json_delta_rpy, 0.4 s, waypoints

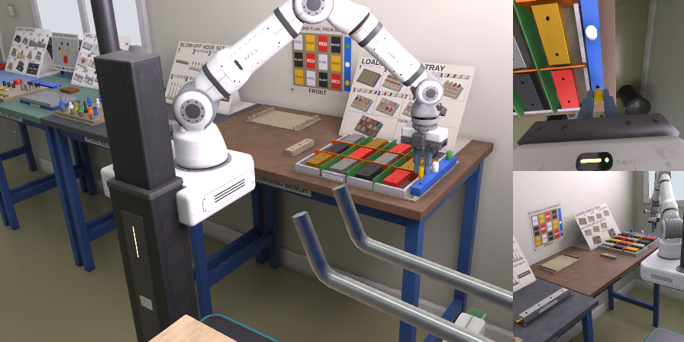R 400 -502 77, 0 0 -100, -3 -100 0, 17. Base. Camera -914 -978 673, 71 58 -40, 61 -79 -6

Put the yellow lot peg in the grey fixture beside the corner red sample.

{"arm": {"position": {"x": 0.3, "y": 2.0, "z": -15.8}, "rotation": {"roll": 0.2, "pitch": 0.2, "yaw": -0.1}, "grip": 0.00}, "base": {"forward": 0.8, "left": 0.0, "turn_left": 0.0}}
